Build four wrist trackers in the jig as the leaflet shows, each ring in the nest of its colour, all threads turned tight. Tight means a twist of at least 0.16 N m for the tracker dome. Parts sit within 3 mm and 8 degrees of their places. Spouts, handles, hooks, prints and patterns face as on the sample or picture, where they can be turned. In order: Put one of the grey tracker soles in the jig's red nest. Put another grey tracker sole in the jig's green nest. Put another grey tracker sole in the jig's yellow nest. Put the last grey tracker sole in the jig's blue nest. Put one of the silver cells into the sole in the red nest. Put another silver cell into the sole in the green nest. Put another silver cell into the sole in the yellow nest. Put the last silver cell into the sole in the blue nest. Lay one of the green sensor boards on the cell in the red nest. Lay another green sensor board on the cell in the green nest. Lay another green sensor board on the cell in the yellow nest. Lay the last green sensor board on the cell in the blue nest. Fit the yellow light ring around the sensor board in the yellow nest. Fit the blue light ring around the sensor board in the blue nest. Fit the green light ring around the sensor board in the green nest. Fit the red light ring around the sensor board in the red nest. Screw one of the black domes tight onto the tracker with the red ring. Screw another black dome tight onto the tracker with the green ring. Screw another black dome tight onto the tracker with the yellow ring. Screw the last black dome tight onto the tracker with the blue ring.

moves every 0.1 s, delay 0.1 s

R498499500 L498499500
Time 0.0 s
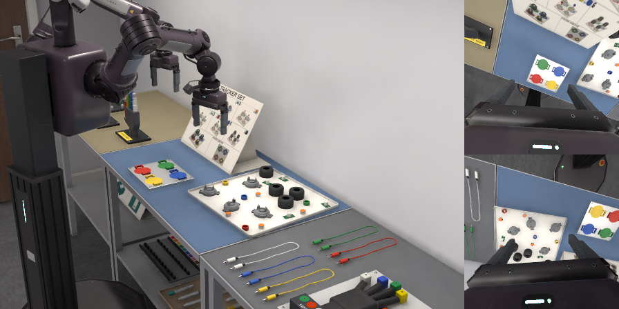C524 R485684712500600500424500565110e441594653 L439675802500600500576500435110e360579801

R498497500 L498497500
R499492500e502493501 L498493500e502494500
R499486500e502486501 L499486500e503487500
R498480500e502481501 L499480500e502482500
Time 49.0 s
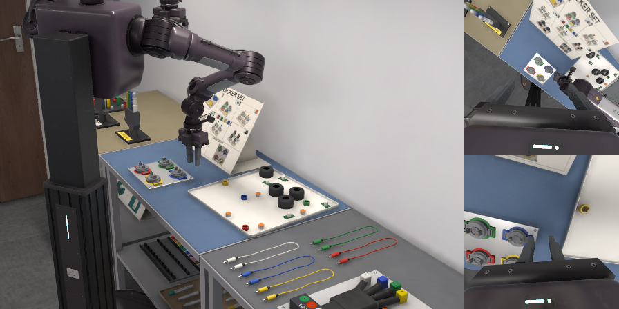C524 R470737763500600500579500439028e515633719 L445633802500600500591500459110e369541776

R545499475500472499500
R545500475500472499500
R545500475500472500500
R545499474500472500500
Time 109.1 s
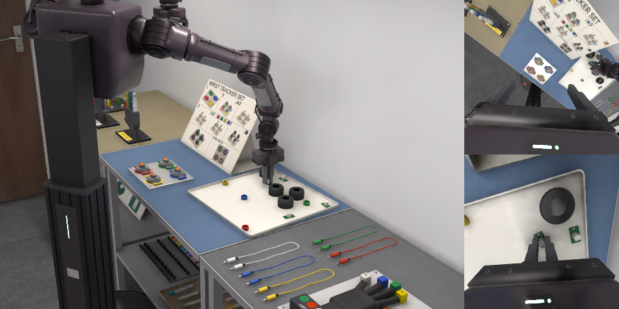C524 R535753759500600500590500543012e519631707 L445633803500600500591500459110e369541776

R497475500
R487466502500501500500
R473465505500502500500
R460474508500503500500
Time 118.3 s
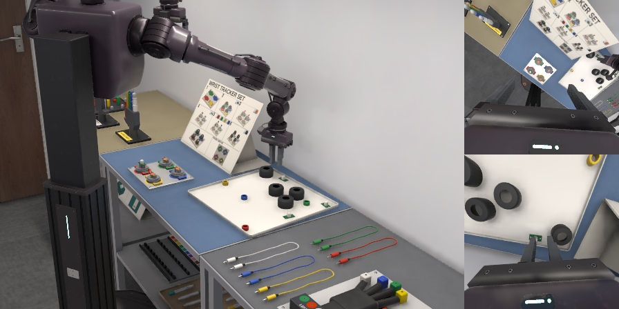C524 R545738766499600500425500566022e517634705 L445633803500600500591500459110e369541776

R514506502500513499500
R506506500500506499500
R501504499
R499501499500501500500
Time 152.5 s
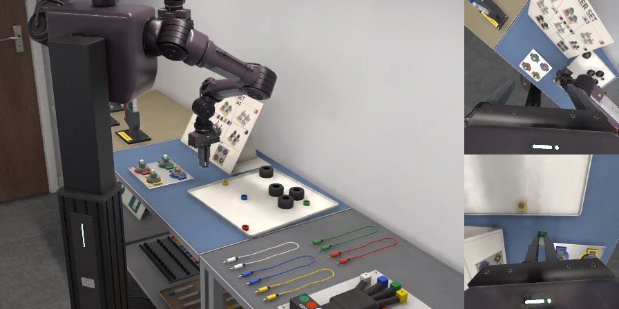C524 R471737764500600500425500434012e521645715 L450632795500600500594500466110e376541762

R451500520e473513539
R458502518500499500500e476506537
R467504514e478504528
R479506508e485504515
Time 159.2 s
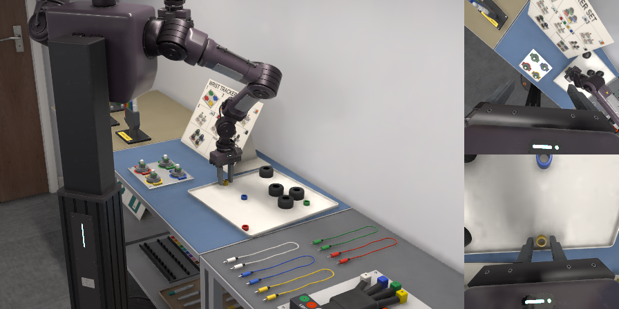C524 R496753756500600500420500440033e527640702 L450633794500600500594500466110e376541762

R499499499500500499467
hold
R498499500500500500500
hold
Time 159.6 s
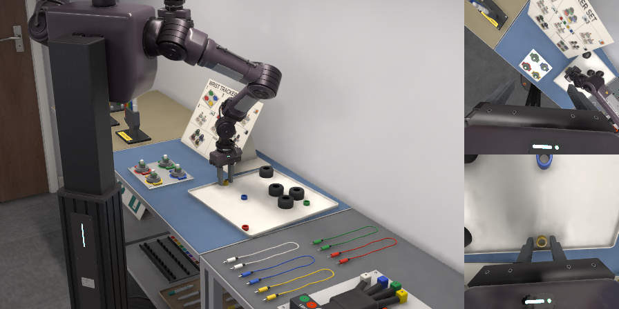C524 R496753755500600500420500440033e527640702 L450632794500600500594500466110e376541762

hold
hold
hold
hold
R499487499
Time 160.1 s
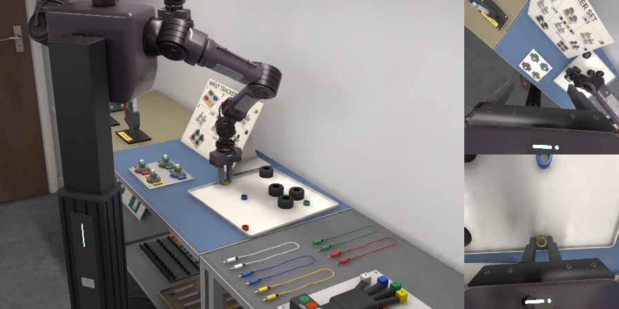C524 R496752756500600500420500440022e527640702 L450633794500600500594500466110e376541762

R498475499
R490467500500496500500
R478465501500491500500
R465474502500486499500
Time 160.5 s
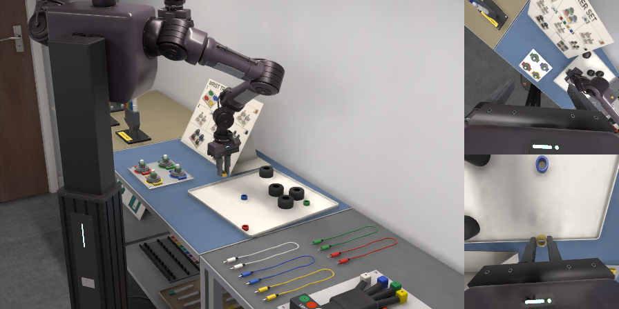C524 R493742756500600500423500437022e529636701 L450633794500600500594500466110e376541762

R454486503500482500500
R450494503500480500500e488512530
R450498504500479500500e484515533
R449499504500479500500e480517533
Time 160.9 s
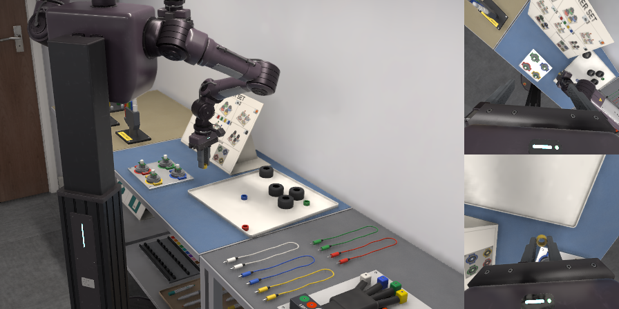C524 R474736757500600501443500418022e526639709 L450633795500600500594500467110e376541762

R449500503500479500500
R449499503500479500500
R449499502500480500500e471510538
R450499503500480500500e469502543
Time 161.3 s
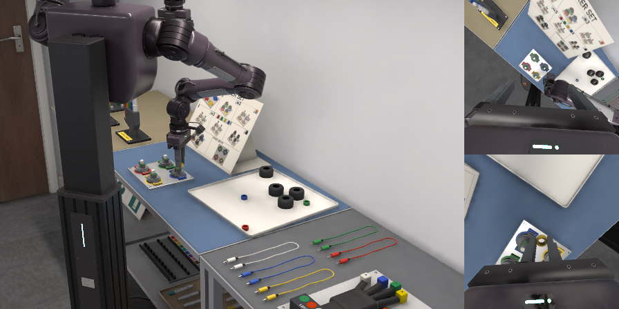C524 R452736759500600500472500404022e516647723 L450632794500600500594500466110e376541762

R453500503500481500500e467496543
R460501502500484500500e469498533
R468502502500487500500e474502521
R479504500500492500500
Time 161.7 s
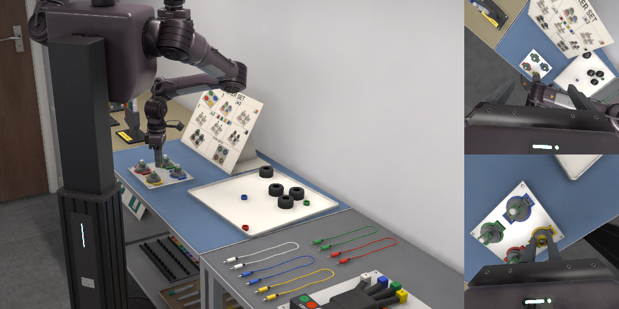C524 R432737761500600500500500400022e500647742 L450633795500600500594500467110e377541762

R489504499500496500500
R496503499
hold
hold
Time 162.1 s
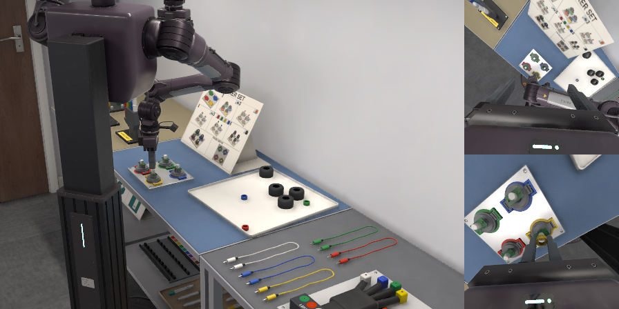C524 R429738760500600500504500400022e497648743 L450632794500600500594500466110e377541762

hold
hold
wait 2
R500503500
R500508500
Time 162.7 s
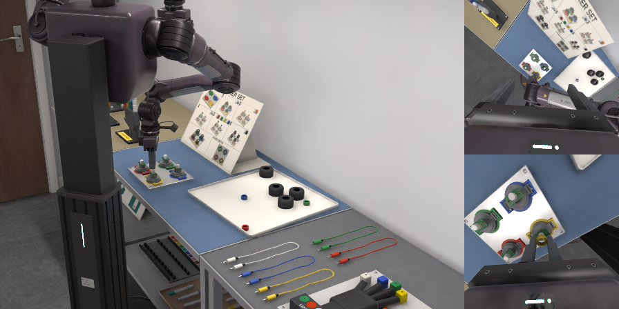C524 R429738761500600500504500400022e497648743 L450633794500600500594500466110e377541762

R499510499
R499509500
R499506499
R499504499
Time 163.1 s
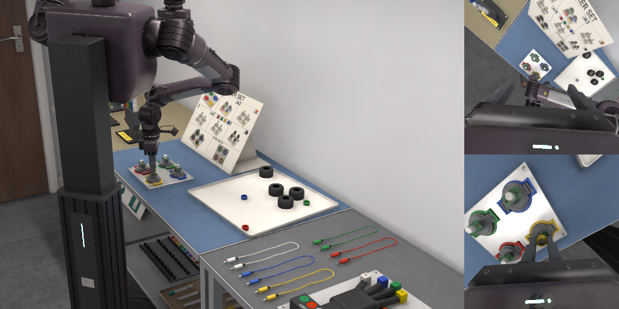C524 R429743761500600500504500400022e497650742 L450633795500600500594500466110e377541762

hold
hold
R499500499
hold
hold
hold
R500500499500500500510
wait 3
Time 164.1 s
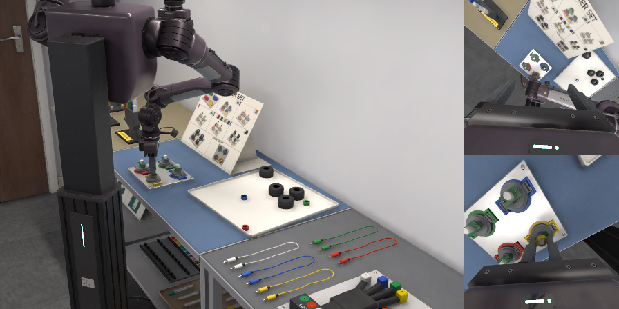C524 R429743761500600500504500400022e496650742 L450632794500600500594500466110e377541762

hold
hold
R499499500
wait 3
R499493499
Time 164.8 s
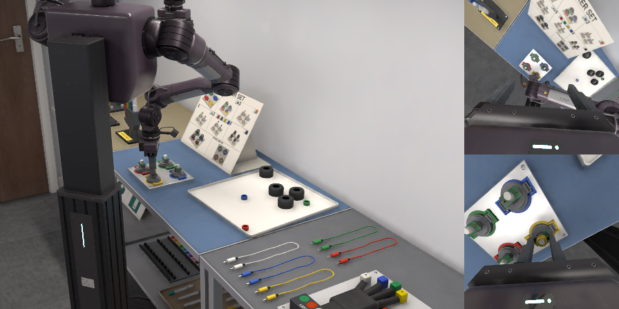C524 R429743761500600500504500400032e496650742 L450632794500600500594500466110e377541762

R502487498500499500500
R516485493500496500500
R532486486500492500500
R544491481500489500500
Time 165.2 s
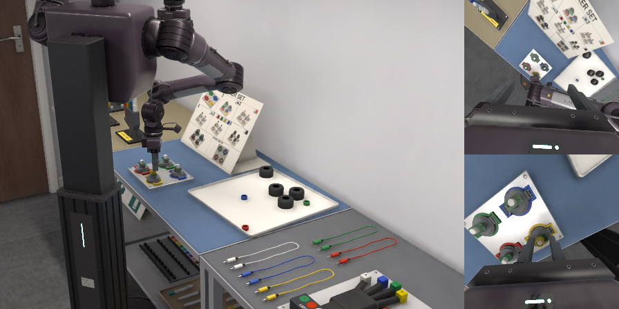C524 R434738759500600500508500400032e500648741 L450633795500600500594500466110e377541762

R549496478500488500500e542479471
R550499478500487500500e540477466
R550499479500487500500e537476461
R550499479500487500500e533476458
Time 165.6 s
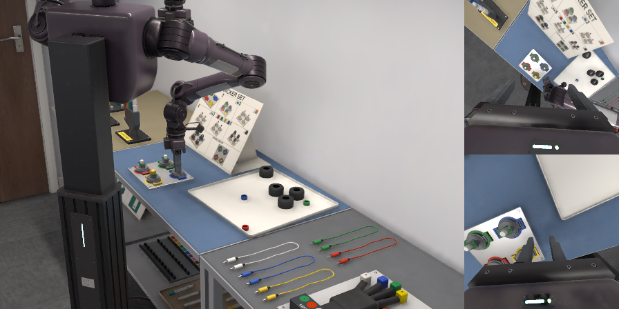C524 R456737750500600500527500404032e518639728 L451632794500600500594500466110e377541762

R549500478500487500500e528475456
R549500478500487500500
R550500478500487500500
R551500479500487500500
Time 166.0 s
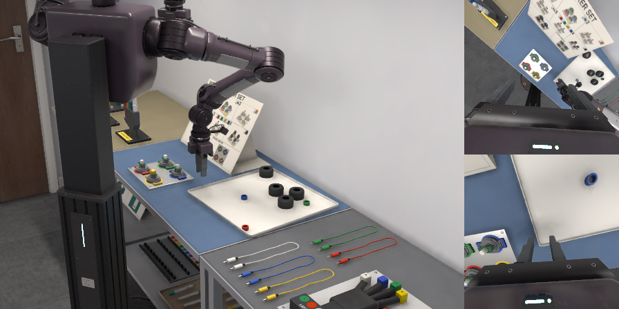C524 R478737741500600500545500411032e531628709 L450632794500600500594500466110e376541762

R550499479500487500500
R549499479500487499500
R548501479500487499500
R542503482500489500500
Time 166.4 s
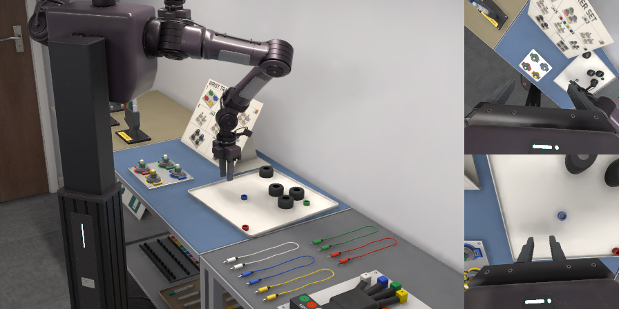C524 R503737730500600500563500423032e535616685 L450632794500600500594500466110e376541762

R533506486500492500500
R520508491500495500500
R508508495500497500500
R502504499
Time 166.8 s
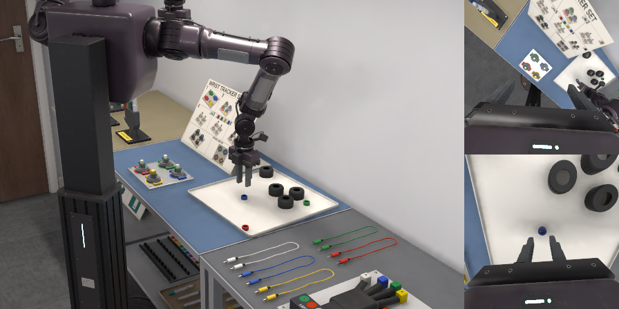C524 R513740726499600500569500428032e534615680 L450632794500600500594500466110e376541762

hold
hold
hold
hold
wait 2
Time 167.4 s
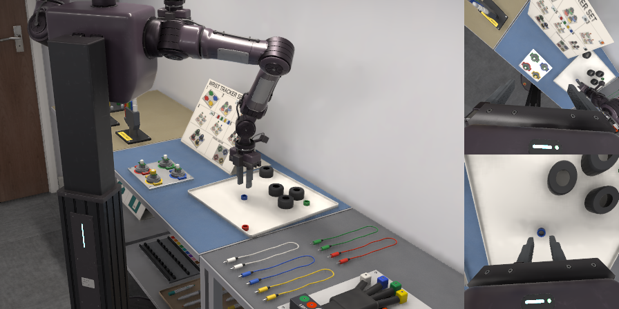C524 R514741726499600500570500428032e534615680 L450632794500600500594500466110e376541762

R498506499
R498514499
R498521499
R499524499500500499500
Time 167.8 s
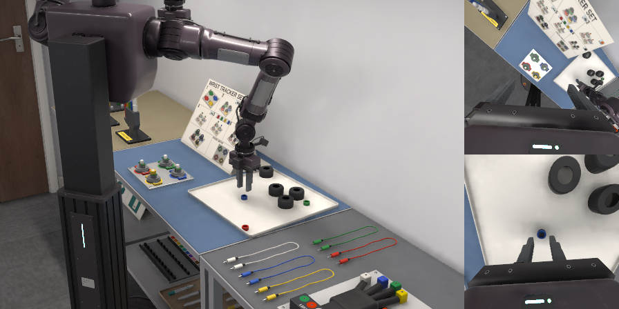C524 R513745726499600500570500428032e534616682 L450632794500600500594500466110e376541762

R499519499e500510516
R499510500
R500503500
R499500499
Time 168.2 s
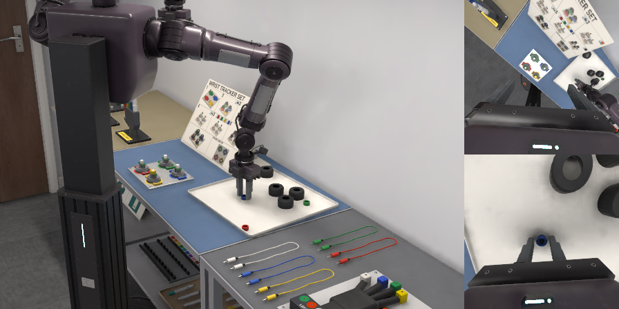C524 R513752726500600500570500428032e534621688 L450633795500600500594500466110e376541762

hold
R499499500501500500468
hold
R499499499500500500500
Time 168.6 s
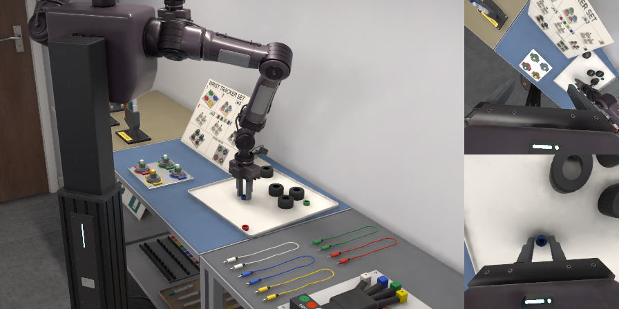C524 R513752726500600501570500428032e534621688 L450632794500600500594500466110e376541762

hold
hold
hold
hold
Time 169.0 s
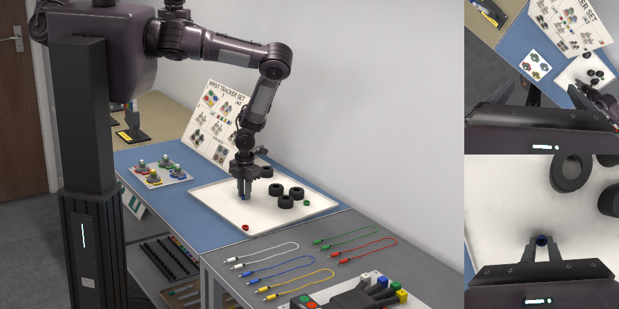C524 R513752726500600500570500428022e534621688 L450633794500600500594500466110e376541762

hold
R498488500
R497475501
R491467505500499500500
R482465511500497500500
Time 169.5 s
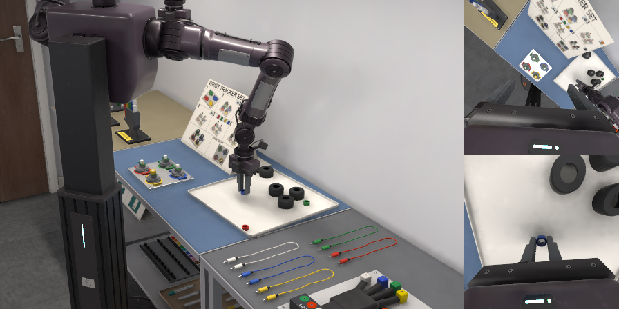C524 R513745727500600500570500429022e534618685 L450633795500600500594500466110e376541762

R472474520500495500500
R464486527499494500500
R460494530499493500500e500513543
R459498530500493500500
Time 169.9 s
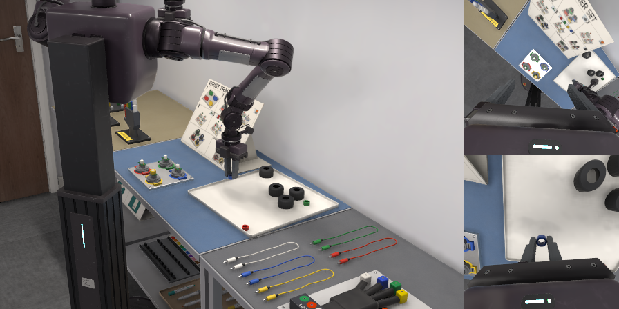C524 R500736736500600500575500434022e535618688 L450632794500600500594500467110e376541762

R459499530500493500500
R459499529500494500500
R459499528500494499500
R459500529500493500500
